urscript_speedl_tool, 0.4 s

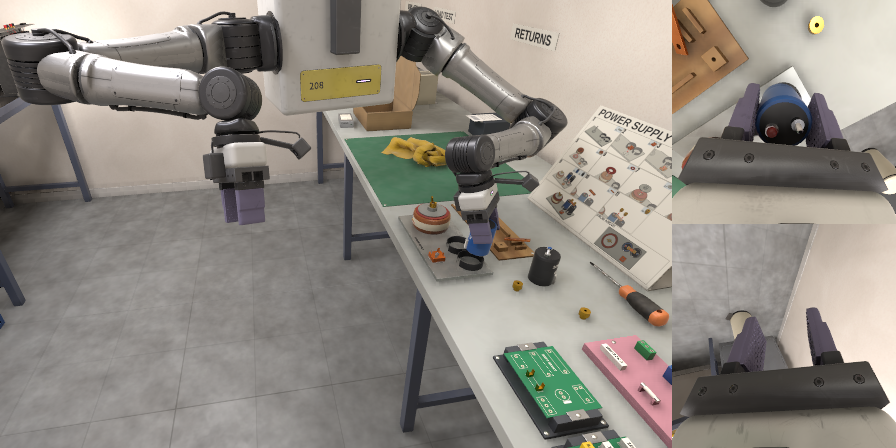R -139 319 553, 7 91 -40, 56 -37 -74, 46. L 319 480 760, 31 94 -17, -52 1 -85, 49. Base. Camera 1429, 0 52 85, 100 0 0

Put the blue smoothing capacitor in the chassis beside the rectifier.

speedl(in_tool([0.000, 0.000, 0.000, 0.00, 0.00, 0.00]), a=5) # right
rq_move(130) # right
speedl(in_tool([-0.098, -0.085, -0.023, 0.21, 0.15, -0.61]), a=5) # left
rq_move(151) # left
set_base([0.000, 0.000, 0.000])
